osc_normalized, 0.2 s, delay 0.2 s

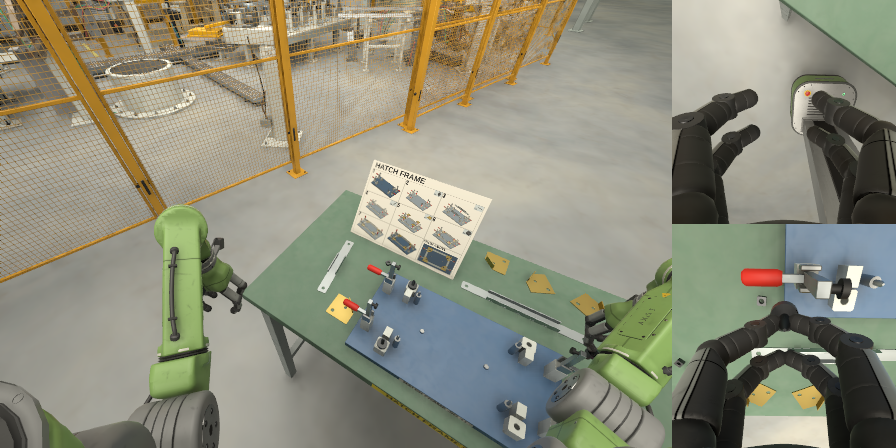R 416 -596 1025, -1 0 -100, 45 89 0, 5, tips 19 -9 147, 18 11 147, -18 6 145, -18 -5 146. L 437 296 1081, 0 0 -100, 0 -100 0, 46, tips 18 31 147, 18 -31 147, -18 -31 147, -18 31 147. Base. Camera 115 3 1678, 71 5 -70, 6 -100 0

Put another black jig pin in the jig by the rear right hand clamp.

[0.081, 0.167, -0.108, -0.001, -0.003, 0.094, 1.00, 0.000, 0.000, 0.000, 0.000, 0.000, 0.000, 0.000, 0.000, 0.000, 0.000, 0.000, 0.000, -0.001, 0.003, 0.000, 0.000, 0.000, 0.000, 0.26, 0.000, 0.000, 0.000, 0.000, 0.000, 0.000, 0.000, 0.000, 0.000, 0.000, 0.000, 0.000, 0.000, 0.000, 0.000]
